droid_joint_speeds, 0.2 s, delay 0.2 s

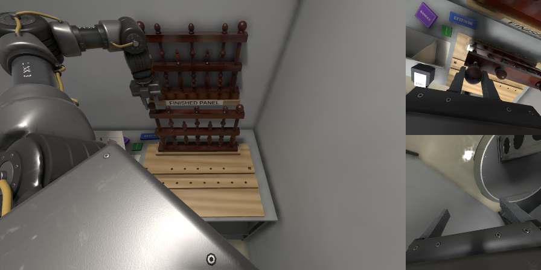R joints -33 28 -39 77 2 -34 46, 10 -299 622, 1 2 -100, 1 100 2, 110. L joints 126 76 -133 100 -81 7 158, 406 577 1136, 0 0 -100, 71 -70 0, 34. Torso joints 918. Base. Head 39 50. Camera 110 49 1609, 50 41 -77, 63 -78 0

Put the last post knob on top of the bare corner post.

[0.00, 0.00, 0.00, 0.00, 0.00, -0.01, 0.00, 0.00, -0.01, -0.01, 0.00, -0.02, 0.01, 0.01, -0.01, 1.00, 0.000, 0.000, 0.000, 0.00, 0.00, 0.00]
